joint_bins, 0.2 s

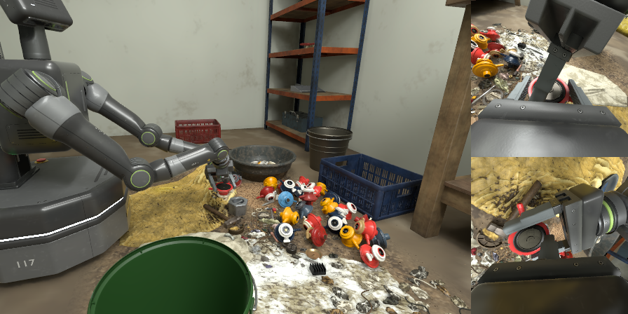R joints 41 -5 64 25 -81 27, 659 -19 177, 26 49 -83, 16 83 53, 0. L joints 50 -2 26 74 -69 84, 646 -56 161, 7 -92 -39, -99 -10 6, 76. Torso joints 61. Camera 399 -1022 625, 28 91 -31, 96 -29 1

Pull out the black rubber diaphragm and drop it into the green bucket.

130 126 127 123 125 129 0 128 128 128 128 128 128 154 128
